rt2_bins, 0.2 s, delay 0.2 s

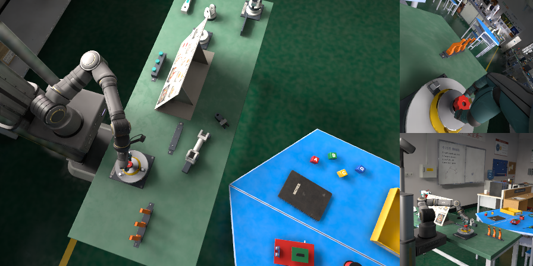R 416 -98 87, 0 1 -100, 10 -99 -1, 13, tips 10 21 104, 13 56 105, 6 38 53. Base. Camera 786 -222 1212, -10 30 -95, 95 30 0

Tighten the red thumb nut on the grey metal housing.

0 128 128 128 128 128 128 255 130 128 128 128 128 128 128 128 128 128 128 128
